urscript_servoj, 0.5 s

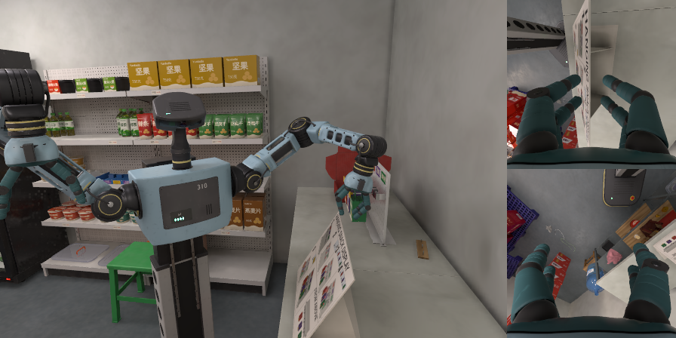R joints 19 138 11 98 -37 110 104, 303 -365 504, 0 0 -100, 0 100 0, 112, tips 19 -66 131, 19 66 131, -19 66 131, -19 -66 131. L joints -9 125 4 91 -45 94 51, 388 428 316, -19 -18 -97, 65 72 -26, 29, tips 18 23 131, 19 -23 131, -19 -22 131, -19 23 131. Torso joints 745. Base. Camera 1008 -294 701, -83 50 -25, 52 85 -4
servoj([0.3368, 2.4066, 0.1874, 1.7032, -0.6398, 1.9248, 1.8136]) # right
rq_move(0) # right
set_thumb([0.019, -0.066, 0.131]) # right
set_index([0.019, 0.066, 0.131]) # right
set_middle([-0.019, 0.066, 0.131]) # right
set_ring([-0.019, -0.066, 0.131]) # right
servoj([-0.1549, 2.1766, 0.0755, 1.5858, -0.7850, 1.6484, 0.8855]) # left
rq_move(188) # left
set_thumb([0.018, 0.023, 0.131]) # left
set_index([0.019, -0.023, 0.131]) # left
set_middle([-0.019, -0.022, 0.131]) # left
set_ring([-0.019, 0.023, 0.131]) # left
set_torso([0.745])
set_base([0.000, 0.000, 0.0000])

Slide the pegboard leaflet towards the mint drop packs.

servoj([-0.1764, 2.1804, 0.0969, 1.5851, -0.7644, 1.6364, 0.8946]) # left
set_middle([-0.019, -0.024, 0.131]) # left
set_base([0.000, 0.000, 0.0003])
